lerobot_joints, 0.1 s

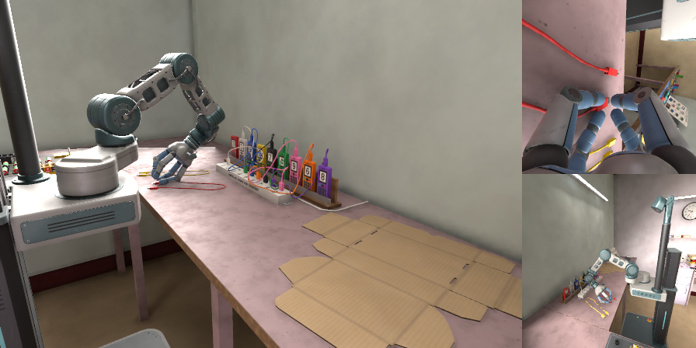R joints -51 37 54 99 -46 70 -79, 324 293 26, -76 5 -64, -41 74 54, 20, tips 0 -22 156, 18 0 155, 0 17 155, -22 0 156. Torso joints 574. Base. Camera -42 -921 416, 54 79 -30, 83 -56 1
{"j1.pos": -51.4, "j2.pos": 36.5, "j3.pos": 53.8, "j4.pos": 98.7, "j5.pos": -45.9, "j6.pos": 70.3, "j7.pos": -78.6, "grip.pos": 13, "thumb_x.pos": 0.0, "thumb_y.pos": -22.0, "thumb_z.pos": 156.4, "index_x.pos": 17.5, "index_y.pos": 0.0, "index_z.pos": 155.4, "middle_x.pos": 0.0, "middle_y.pos": 17.2, "middle_z.pos": 155.4, "ring_x.pos": -22.0, "ring_y.pos": 0.0, "ring_z.pos": 156.2, "t1.pos": 573.8, "forward.pos": 0.0, "left.pos": 0.0, "turn_left.pos": 0.0}

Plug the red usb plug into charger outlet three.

{"j1.pos": -51.5, "j2.pos": 36.7, "j3.pos": 53.1, "j4.pos": 99.3, "j5.pos": -45.9, "j6.pos": 70.2, "j7.pos": -78.5, "grip.pos": 12, "thumb_x.pos": 0.0, "thumb_y.pos": -21.9, "thumb_z.pos": 156.5, "index_x.pos": 17.5, "index_y.pos": 0.0, "index_z.pos": 155.1, "middle_x.pos": 0.0, "middle_y.pos": 17.5, "middle_z.pos": 155.2, "ring_x.pos": -20.2, "ring_y.pos": 0.0, "ring_z.pos": 155.6, "t1.pos": 573.7, "forward.pos": 0.0, "left.pos": 0.0, "turn_left.pos": 0.0}
